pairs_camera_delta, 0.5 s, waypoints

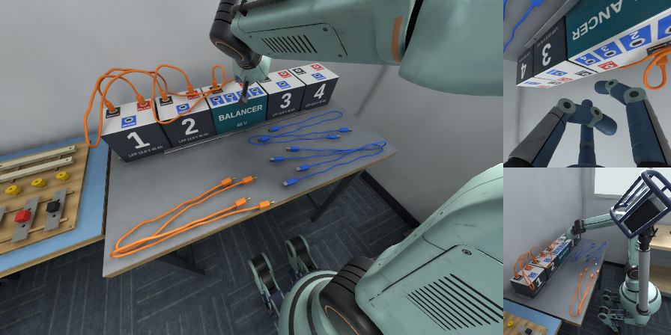R 11 -272 499, 12 -23 97, -73 -68 -7, 30, tips 0 29 102, 18 10 146, -18 10 147. Base. Camera 448, 0 -59 -81

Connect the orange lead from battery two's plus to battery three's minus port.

position x=-45 y=+37 z=-37 rotation rx=-8.8 ry=+4.1 rz=-34.2 grip=+1 thumb thumb_x=+0 thumb_y=+0 thumb_z=+0 index index_x=+0 index_y=+0 index_z=+0 middle middle_x=-1 middle_y=+0 middle_z=+0 | base forward=+0 left=+0 turn_left=+0.0
